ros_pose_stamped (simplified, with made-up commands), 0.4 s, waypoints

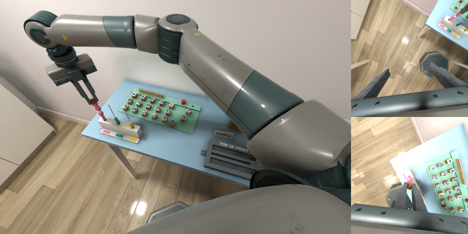R 626 148 214, 0 0 -100, 32 -95 0, 15. L 424 458 389, 0 0 -100, 0 -100 0, 128. Base. Camera 126 -22 642, 56 -21 -80, -35 -94 0
right_pose: {position: {x: 0.6263, y: 0.1485, z: 0.2138}, orientation: {x: 0.987, y: 0.163, z: -0.002, w: 0.000}}
right_gripper: {position: 0.0146}
left_pose: {position: {x: 0.4238, y: 0.4580, z: 0.3891}, orientation: {x: 1.000, y: 0.001, z: -0.001, w: 0.000}}
left_gripper: {position: 0.1280}
base: {forward: 0.0000, left: 0.0000, turn_left: 0.000}

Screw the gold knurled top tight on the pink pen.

right_pose: {position: {x: 0.6265, y: 0.1482, z: 0.2138}, orientation: {x: 0.980, y: 0.200, z: -0.002, w: 0.001}}
right_gripper: {position: 0.0096}
left_pose: {position: {x: 0.4238, y: 0.4581, z: 0.3891}, orientation: {x: 1.000, y: 0.000, z: 0.000, w: 0.000}}
